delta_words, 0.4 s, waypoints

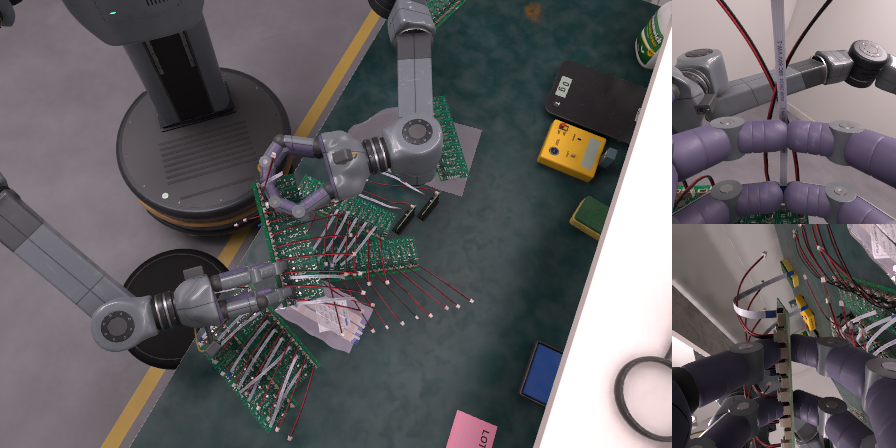R -86 849 254, 94 14 32, -25 90 34, 0, tips 22 -7 175, 22 9 175, -22 10 174, -22 -6 174. L -116 757 381, -96 13 -24, -27 -31 91, 0, tips 22 8 155, 22 -6 155, -22 -10 155, -22 10 155. Camera 1006, 1 92 39, 100 -1 0

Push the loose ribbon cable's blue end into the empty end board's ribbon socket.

R right 0 tipaway 0t500538473i500446455m500447456r500550458 L left 1 down 4 away 2 tipright 2 open 1t500496497i500506497m500506496r500494496
